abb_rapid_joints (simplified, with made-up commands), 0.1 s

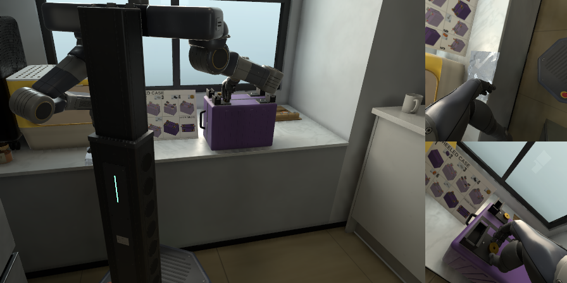R joints 32 71 -79 64 73 -53 -7, 644 -133 961, 1 1 -100, 81 59 1, 19, tips 14 30 124, 24 65 125, 6 63 124, -10 40 63, -21 40 57. L joints -13 -57 17 129 0 -63 -1, 128 305 812, -44 26 -86, -90 -4 44, 96, tips 15 12 123, 21 -106 124, 4 -106 125, -13 -107 122, -28 -104 102. Torso joints 639. Base. Camera -821 -504 1392, 87 26 -41, 30 -95 3
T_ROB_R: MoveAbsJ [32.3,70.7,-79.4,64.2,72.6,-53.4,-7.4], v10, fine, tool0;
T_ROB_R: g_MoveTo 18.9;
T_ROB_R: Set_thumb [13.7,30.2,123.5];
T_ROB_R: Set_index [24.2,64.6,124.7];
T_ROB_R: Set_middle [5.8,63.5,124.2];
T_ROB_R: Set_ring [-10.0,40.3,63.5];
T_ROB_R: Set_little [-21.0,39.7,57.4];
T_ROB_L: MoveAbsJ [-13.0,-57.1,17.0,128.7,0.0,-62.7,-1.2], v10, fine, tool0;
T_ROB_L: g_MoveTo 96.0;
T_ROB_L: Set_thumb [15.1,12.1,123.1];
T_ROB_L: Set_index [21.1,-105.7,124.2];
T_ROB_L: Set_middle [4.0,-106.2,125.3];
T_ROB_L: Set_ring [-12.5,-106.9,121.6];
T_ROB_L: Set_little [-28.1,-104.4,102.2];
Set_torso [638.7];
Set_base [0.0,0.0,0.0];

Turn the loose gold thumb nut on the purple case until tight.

T_ROB_R: MoveAbsJ [32.0,71.7,-83.2,69.5,58.3,-54.0,20.4], v300, fine, tool0;
T_ROB_R: g_MoveTo 3.2;
T_ROB_R: Set_thumb [17.2,49.2,116.9];
T_ROB_R: Set_index [22.5,54.7,121.9];
T_ROB_R: Set_middle [5.5,54.6,120.8];
T_ROB_R: Set_ring [-10.0,40.2,61.4];
T_ROB_R: Set_little [-20.4,40.0,55.8];
T_ROB_L: MoveAbsJ [-13.1,-57.0,17.1,128.8,0.1,-62.8,-1.2], v10, fine, tool0;
